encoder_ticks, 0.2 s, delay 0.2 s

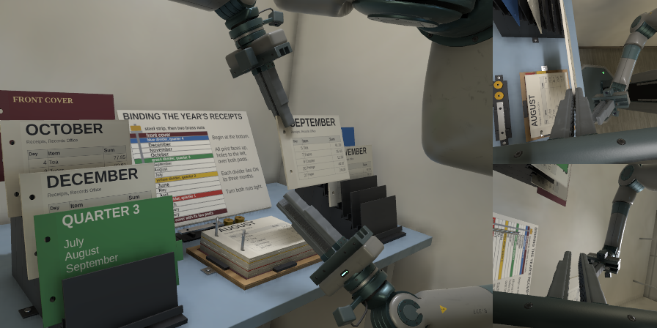R joints -5 13 -67 101 -137 -55 25, 362 95 165, 75 36 56, -57 -8 82, 14. L joints 95 34 -93 112 -63 70 -4, 472 33 295, -29 -39 -87, -92 -14 37, 4. Torso joints 744. Base. Camera -177 580 383, 80 -57 -21, -56 -82 10
1986,2199,1281,3193,490,1423,2329,14,3127,2437,993,3325,1326,2846,2001,4,744,0,0,2048

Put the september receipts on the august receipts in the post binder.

1988,2199,1280,3191,489,1421,2331,14,3034,2478,1007,3147,1506,3000,1833,0,744,0,0,2048
